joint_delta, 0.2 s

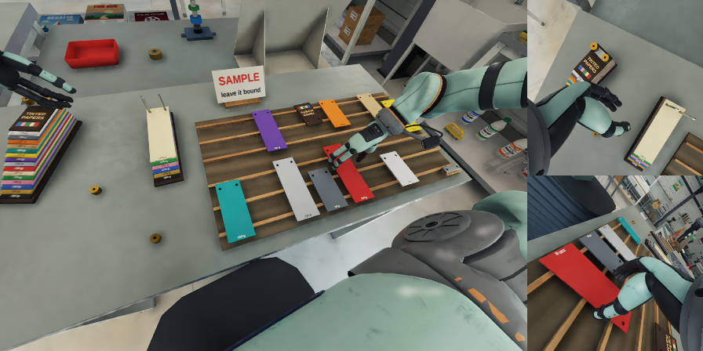R joints 28 128 -50 122 -32 56 57, 314 -385 37, 0 0 -100, 12 99 0, 66, tips 13 0 105, 18 79 105, 3 79 106. L joints 130 51 -128 69 -57 77 -112, 621 159 148, -18 -70 -69, -33 -62 71, 30, tips 13 -18 104, 20 -60 106, 5 -61 105. Torso joints 177. Base. Head -26 49. Camera 170 -35 426, 42 -29 -86, -42 -90 9

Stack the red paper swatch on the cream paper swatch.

R496486493499499486490499t500501500m500500500 L500500500500500500500501t500501500i500500500m500500500 B500500500
